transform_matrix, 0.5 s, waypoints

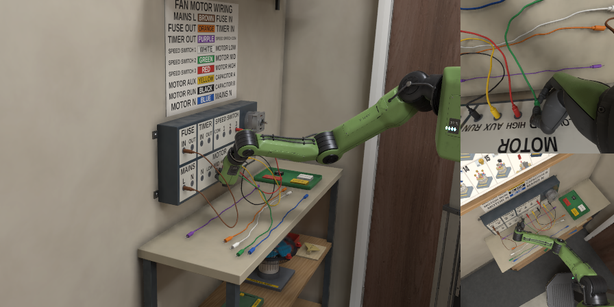R 440 -671 158, -16 -97 -19, 23 15 -96, 0, tips 19 36 106, 18 58 107, 7 45 64, -10 42 57. Base. Camera 1308 675 647, -54 -80 -25, -83 55 2
matrix: -0.961 0.227 -0.157 0.440 0.195 0.154 -0.969 -0.671 -0.195 -0.962 -0.192 0.158; gripper: 0.000; thumb: 0.019 0.036 0.106; index: 0.018 0.058 0.107; middle: 0.007 0.045 0.064; ring: -0.010 0.042 0.057
base: 0.000 0.000 0.000

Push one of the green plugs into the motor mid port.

matrix: -0.963 0.219 -0.157 0.443 0.193 0.154 -0.969 -0.677 -0.188 -0.963 -0.191 0.158; thumb: 0.021 0.055 0.095; index: 0.023 0.040 0.095; middle: 0.007 0.045 0.063; ring: -0.010 0.043 0.056
base: 0.000 0.000 0.001
